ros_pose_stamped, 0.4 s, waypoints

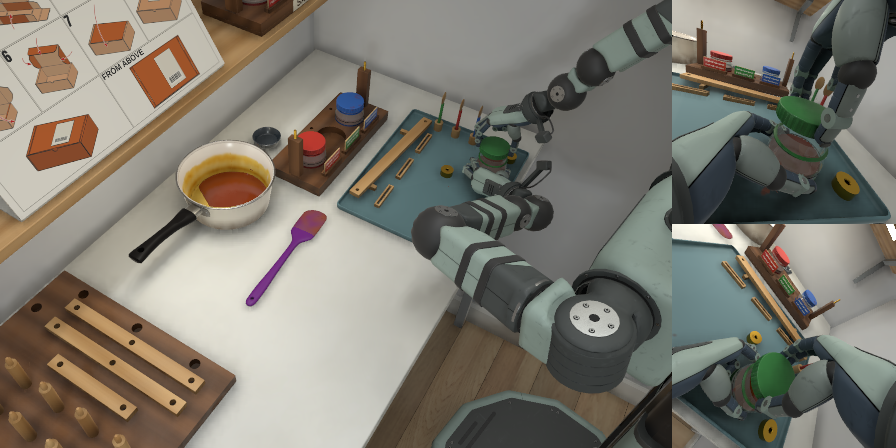R 448 -235 89, 0 -1 -100, 98 19 0, 56, tips 12 5 105, 20 74 105, 5 74 105, -9 37 47. L 450 -234 27, 40 -82 -40, -90 -44 -1, 62, tips 13 0 105, 19 -77 108, 5 -72 105, -8 -35 48. Base. Camera 61 754 971, 42 -50 -76, -74 -67 3
right_pose: {position: {x: 0.4482, y: -0.2346, z: 0.0889}, orientation: {x: 0.637, y: 0.771, z: -0.004, w: 0.002}}
right_gripper: {position: 0.0562}
right_thumb: {thumb_x: 0.0116, thumb_y: 0.0051, thumb_z: 0.1045}
right_index: {index_x: 0.0202, index_y: 0.0739, index_z: 0.1054}
right_middle: {middle_x: 0.0053, middle_y: 0.0740, middle_z: 0.1049}
right_ring: {ring_x: -0.0087, ring_y: 0.0365, ring_z: 0.0469}
left_pose: {position: {x: 0.4496, y: -0.2338, z: 0.0268}, orientation: {x: 0.706, y: -0.446, z: 0.468, w: 0.287}}
left_gripper: {position: 0.0620}
left_thumb: {thumb_x: 0.0125, thumb_y: 0.0001, thumb_z: 0.1051}
left_index: {index_x: 0.0194, index_y: -0.0772, index_z: 0.1075}
left_middle: {middle_x: 0.0053, middle_y: -0.0718, middle_z: 0.1051}
left_ring: {ring_x: -0.0085, ring_y: -0.0350, ring_z: 0.0485}
base: {forward: 0.0000, left: 0.0000, turn_left: 0.000}

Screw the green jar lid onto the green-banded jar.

right_pose: {position: {x: 0.4444, y: -0.2348, z: 0.0856}, orientation: {x: 0.637, y: 0.771, z: 0.003, w: 0.006}}
right_gripper: {position: 0.0417}
right_thumb: {thumb_x: 0.0136, thumb_y: 0.0361, thumb_z: 0.0996}
right_index: {index_x: 0.0191, index_y: 0.0579, index_z: 0.1045}
right_middle: {middle_x: 0.0052, middle_y: 0.0591, middle_z: 0.1027}
right_ring: {ring_x: -0.0087, ring_y: 0.0366, ring_z: 0.0469}
left_pose: {position: {x: 0.4496, y: -0.2340, z: 0.0266}, orientation: {x: 0.707, y: -0.447, z: 0.468, w: 0.287}}
left_gripper: {position: 0.0472}
left_thumb: {thumb_x: 0.0148, thumb_y: -0.0407, thumb_z: 0.0993}
left_index: {index_x: 0.0185, index_y: -0.0649, index_z: 0.1085}
left_middle: {middle_x: 0.0047, middle_y: -0.0528, middle_z: 0.1001}
left_ring: {ring_x: -0.0085, ring_y: -0.0357, ring_z: 0.0471}
